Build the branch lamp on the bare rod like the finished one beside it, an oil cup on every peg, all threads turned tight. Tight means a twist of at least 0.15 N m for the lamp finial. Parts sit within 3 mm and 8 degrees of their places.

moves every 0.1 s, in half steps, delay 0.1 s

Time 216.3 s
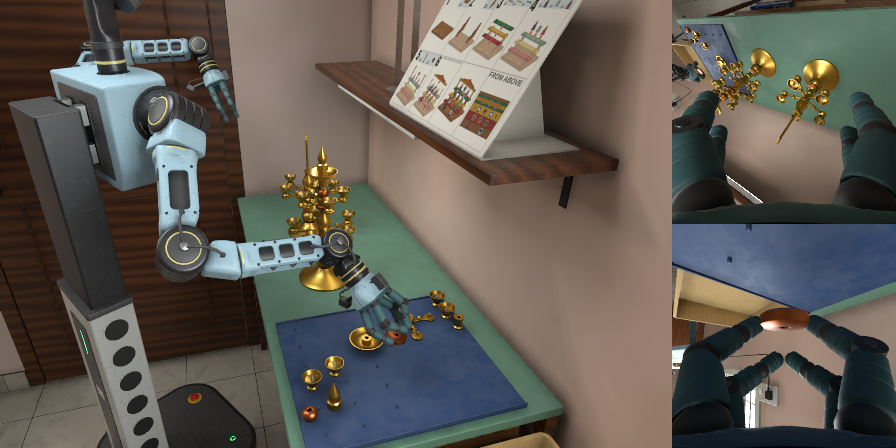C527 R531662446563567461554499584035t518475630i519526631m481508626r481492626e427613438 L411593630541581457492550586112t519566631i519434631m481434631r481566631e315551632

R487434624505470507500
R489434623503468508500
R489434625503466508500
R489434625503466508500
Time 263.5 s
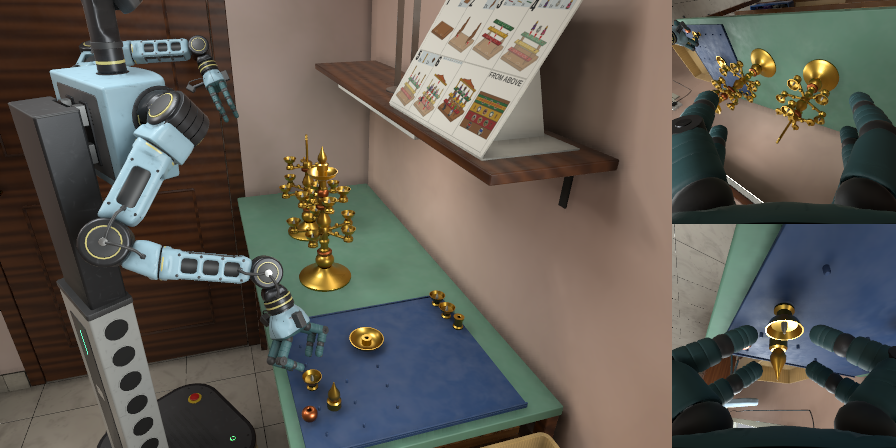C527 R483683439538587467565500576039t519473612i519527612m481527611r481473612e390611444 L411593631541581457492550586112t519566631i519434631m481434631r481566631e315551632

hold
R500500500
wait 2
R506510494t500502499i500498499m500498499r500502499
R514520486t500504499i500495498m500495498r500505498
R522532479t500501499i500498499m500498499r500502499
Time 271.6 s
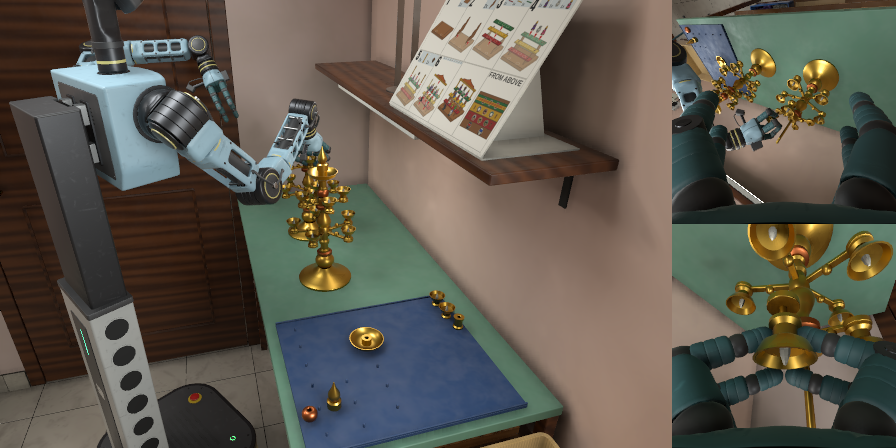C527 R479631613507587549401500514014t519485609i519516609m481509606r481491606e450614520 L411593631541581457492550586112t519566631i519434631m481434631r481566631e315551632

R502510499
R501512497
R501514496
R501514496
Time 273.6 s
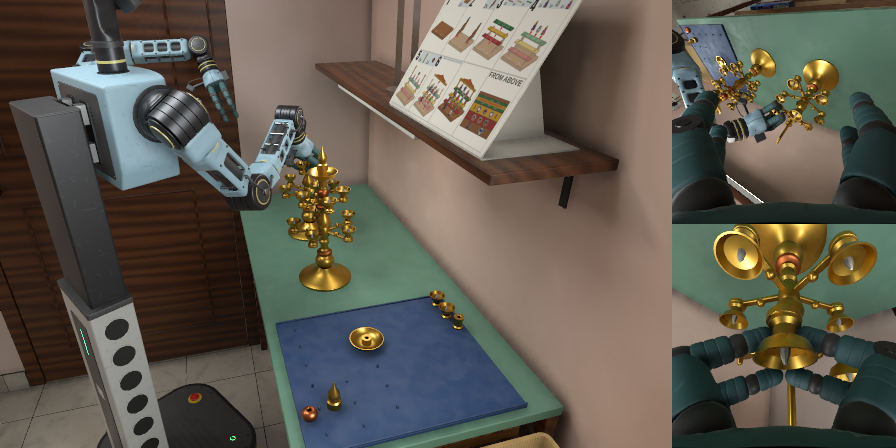C527 R473635613517587547406501533014t519486609i519516609m481509606r481491606e443618520 L411593631541581457492550586112t519566631i519434631m481434631r481566631e315551632

R472500516502528499500
R473500520501526502500
R479500518501524502500
R485500516500520500500
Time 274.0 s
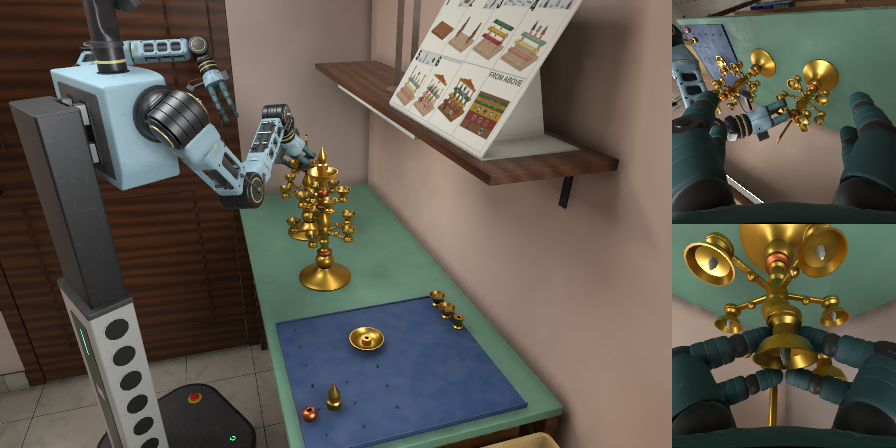C527 R468635616524587544412500548014t519486609i519516609m481509606r481491606e439617523 L411593631541581457492550586112t519566631i519434631m481434631r481566631e315551632

Rt500503498i500494496m500501500r500499500
hold
Rt500502499i500496498m500503501r500497501
R499500496
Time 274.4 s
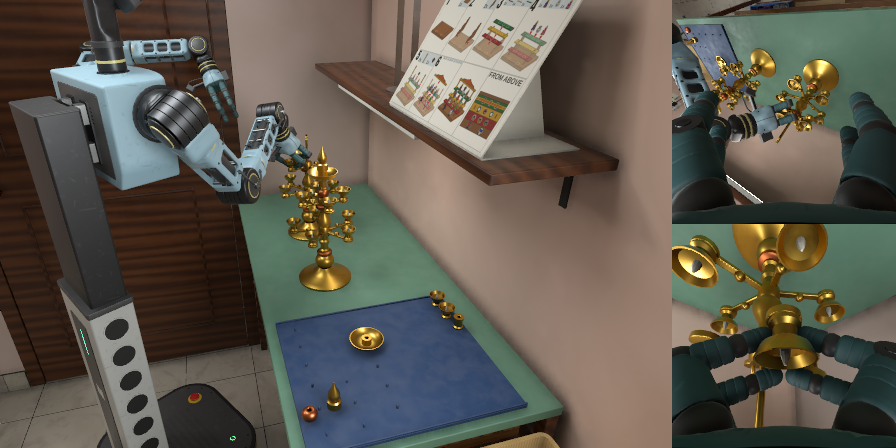C527 R466635618528587541417501556014t519485609i519516609m481509606r481491606e437616525 L411593631541581457492550586112t519566631i519434631m481434631r481566631e315551632

hold
Rm500500501r500500501
R501498497500502500500t500501500i500499499m500499500r500501500
R501498497500504500500t500499500i500501500m500500499r500500499
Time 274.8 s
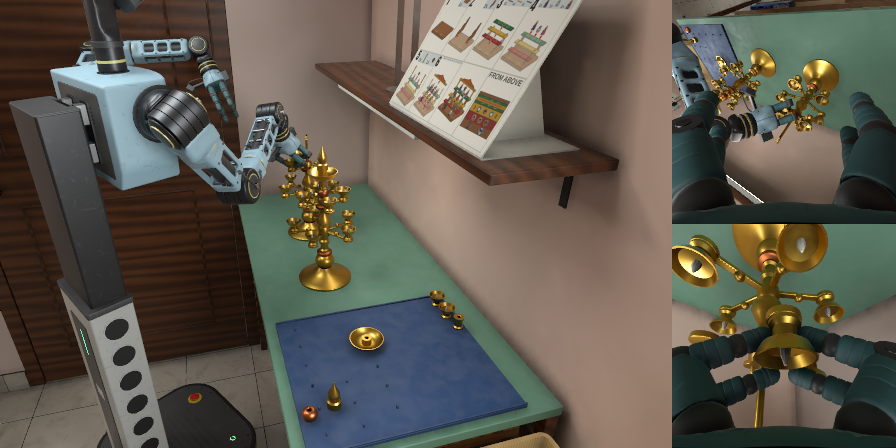C527 R466635618528587541417501556015t519485609i519516609m481511607r481489607e437616525 L411593631541581457492550586112t519566631i519434631m481434631r481566631e315551632

R501498497500506500500t500497500i500503500m500503500r500497500
R501498497500506500500t500494500i500505500m500505500r500495500e507498502
R501498496502506499500t500487503i500512503m500514504r500486504e513496500
R500498494502506499500i500509503m500514505r500486505e516498496
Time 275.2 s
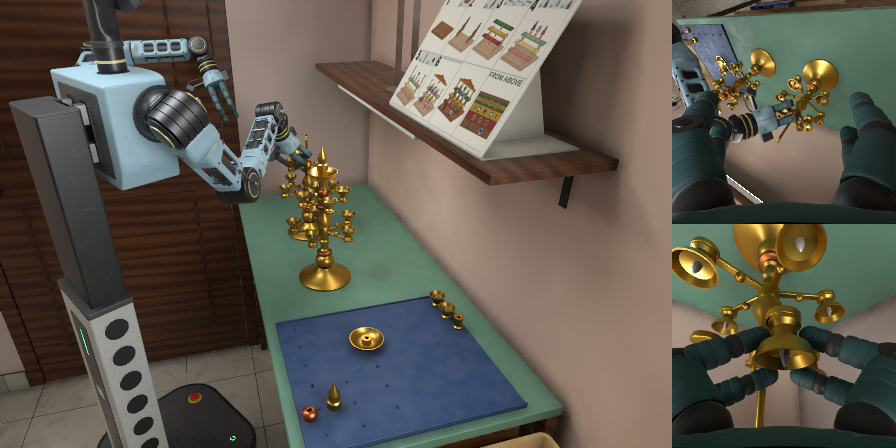C527 R466635618529587540419501558021t519482609i519519610m481513607r481487607e437616526 L411593631541581457492550586112t519566631i519434631m481434631r481566631e315551632

R488490479t500493502i500506502
R476482462
R459468440m500503501r500497501
R449462423
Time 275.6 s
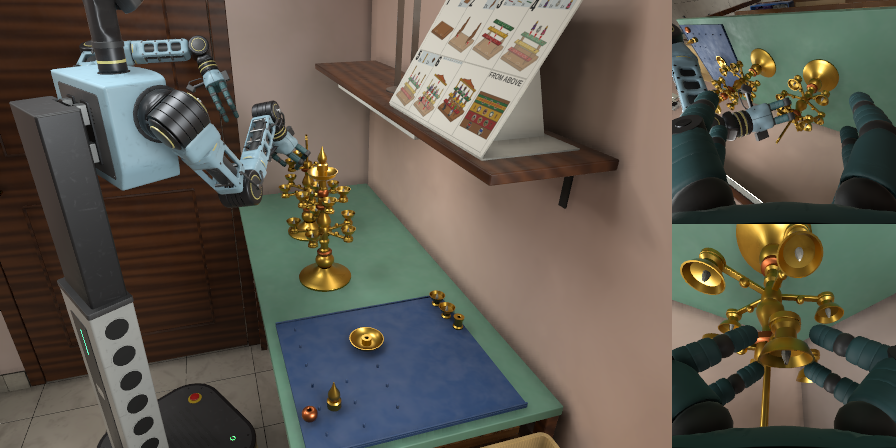C527 R464633615531586540420500560038t519473612i519527612m481526611r481474611e438617524 L411593631541581457492550586112t519566631i519434631m481434631r481566631e315551632

R449466404502496499500
R454480389504494499500
R463504377503492497500
R469526373501492497500
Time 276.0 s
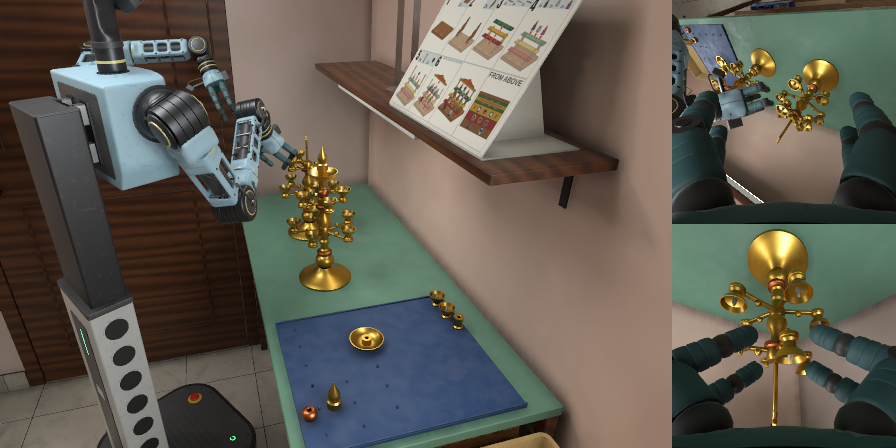C527 R456628602531585542419500559039t519473612i519527612m481527611r481473611e436623514 L411593631541581457492550586112t519566631i519434631m481434631r481566631e315551632

R472548374496494501500
R471560379493498505500e475528377
R470572386486502509500
R469578390483506511500
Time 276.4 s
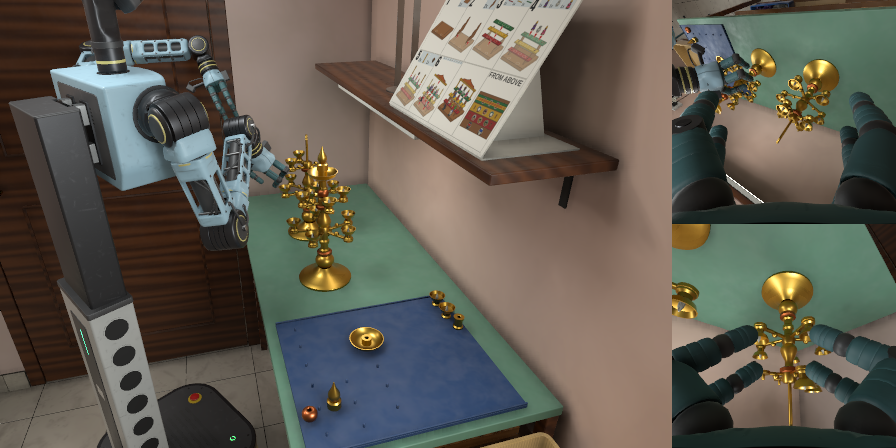C527 R450636579529586543417500556039t519473612i519527612m481527611r481473611e433630493 L411593631541581457492550586112t519566631i519434631m481434631r481566631e315551632

R472582393478508514500
R474582392476510517500
R480582390474512518500
R486580390475514520500
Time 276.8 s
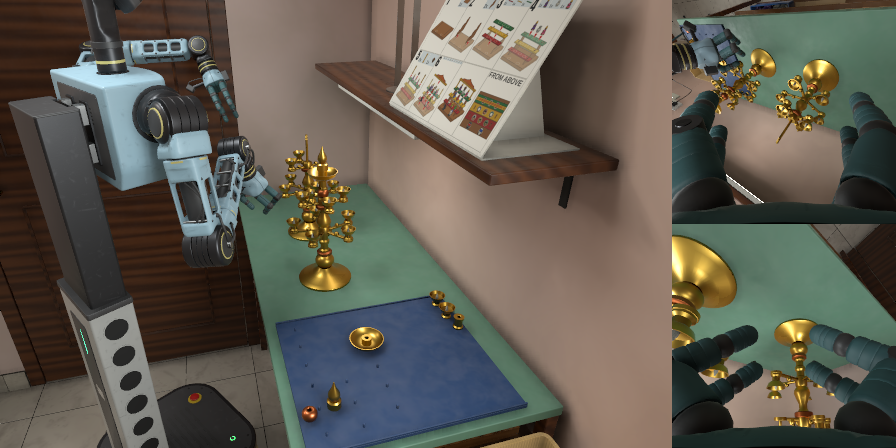C527 R445650560523592531420500560039t519473612i519527612m481527611r481473611e428631476 L411593631541581457492550586112t519566631i519434631m481434631r481566631e315551632

R500574387475516520500e475480418
R514566385477518519500
R535552383482516515500
R554542383485514512500
